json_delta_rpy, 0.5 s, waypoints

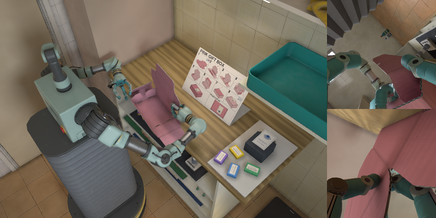R 529 -141 900, 5 98 -20, -99 7 9, 0, tips 0 -10 144, 3 3 141, -7 4 143. L 373 139 875, -29 -87 -39, 27 32 -91, 62, tips 0 39 147, 34 -19 147, -33 -20 146. Base. Camera -184 -1024 2191, 38 53 -76, 77 -63 -5

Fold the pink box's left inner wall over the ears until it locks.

{"right": {"position": {"x": -3.3, "y": 2.0, "z": -10.1}, "rotation": {"roll": -0.7, "pitch": 0.4, "yaw": 0.5}, "grip": 0.04, "thumb": {"thumb_x": 0.0, "thumb_y": 16.4, "thumb_z": -9.9}, "index": {"index_x": -14.4, "index_y": -10.2, "index_z": -12.4}, "middle": {"middle_x": 20.1, "middle_y": -10.4, "middle_z": -14.8}}, "left": {"position": {"x": -9.8, "y": 11.2, "z": 0.8}, "rotation": {"roll": 0.3, "pitch": -6.5, "yaw": 4.7}, "grip": 0.53, "thumb": {"thumb_x": 0.0, "thumb_y": 6.0, "thumb_z": 0.0}, "index": {"index_x": 5.0, "index_y": -3.0, "index_z": 0.0}, "middle": {"middle_x": -7.6, "middle_y": -3.4, "middle_z": 0.1}}, "base": {"forward": 0.0, "left": -0.6, "turn_left": 0.0}}
